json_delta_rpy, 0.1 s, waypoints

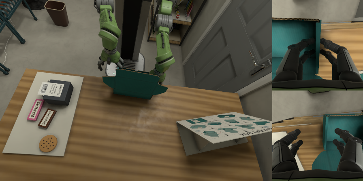R 549 -88 946, 0 0 -100, 7 100 0, 93, tips 19 -55 147, 18 55 147, -18 55 147, -18 -55 147. L 585 174 869, 0 0 -100, 8 100 0, 12, tips 18 14 147, 18 -14 146, -18 -14 147, -18 15 146. Base. Camera 1019 -14 1637, -44 10 -89, -5 99 13

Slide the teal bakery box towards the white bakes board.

{"right": {"position": {"x": 0.0, "y": 0.0, "z": -0.1}, "rotation": {"roll": 0.0, "pitch": 0.1, "yaw": 0.5}, "thumb": {"thumb_x": 0.0, "thumb_y": 0.5, "thumb_z": -0.1}, "index": {"index_x": 0.0, "index_y": -0.1, "index_z": 0.1}, "middle": {"middle_x": 0.0, "middle_y": -0.1, "middle_z": 0.1}, "ring": {"ring_x": 0.0, "ring_y": -0.7, "ring_z": -0.2}}, "left": {"position": {"x": -0.6, "y": -0.4, "z": 0.7}, "grip": 0.03, "thumb": {"thumb_x": 0.0, "thumb_y": -3.4, "thumb_z": 0.0}, "index": {"index_x": 0.0, "index_y": 4.0, "index_z": 0.0}, "middle": {"middle_x": 0.0, "middle_y": 3.8, "middle_z": 0.0}, "ring": {"ring_x": 0.0, "ring_y": -4.0, "ring_z": 0.1}}, "base": {"forward": -0.3, "left": 0.0, "turn_left": 0.0}}
